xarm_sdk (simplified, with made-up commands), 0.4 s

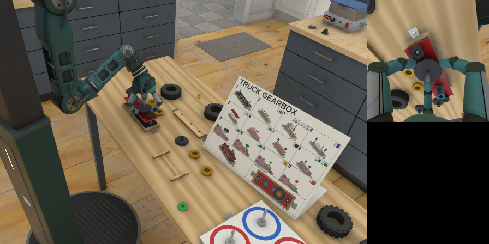R 329 -85 65, 0 0 -100, -32 95 0, 55, tips 0 -36 144, 31 18 145, -31 18 145. Base. Camera -377 -851 836, 61 48 -63, 65 -76 5
arm.set_servo_cartesian([329.1, -85.1, 65.3, -180.0, -0.2, -161.2])
arm.set_gripper_position(314)
arm.move_thumb(0.0, -35.7, 144.4)
arm.move_index(30.8, 17.8, 144.6)
arm.move_middle(-30.7, 17.8, 144.7)
base.move(0.0, 0.0, 0.0)

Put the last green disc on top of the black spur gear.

arm.set_servo_cartesian([328.4, -86.4, 100.6, -179.9, -0.2, -161.2])
arm.set_gripper_position(340)
arm.move_thumb(0.0, -37.7, 145.1)
arm.move_index(32.9, 18.9, 144.8)
arm.move_middle(-32.8, 18.8, 144.9)
